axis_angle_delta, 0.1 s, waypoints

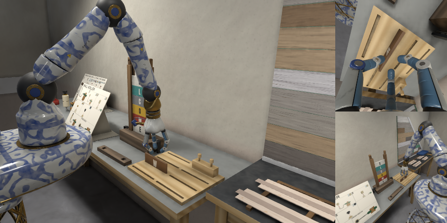R 465 -103 60, 10 0 -99, 99 -3 10, 34, tips 0 -25 146, 22 13 147, -22 13 147. Base. Camera -173 -824 497, 67 69 -27, 72 -70 2

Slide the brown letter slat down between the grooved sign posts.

position: 0.0 0.0 -1.6; rotation: -0.14 -0.95 -0.28 0.7; gripper: 3.5; thumb: 0.0 0.1 -0.1; middle: 0.0 0.0 0.0
base: 0.0 0.0 0.0
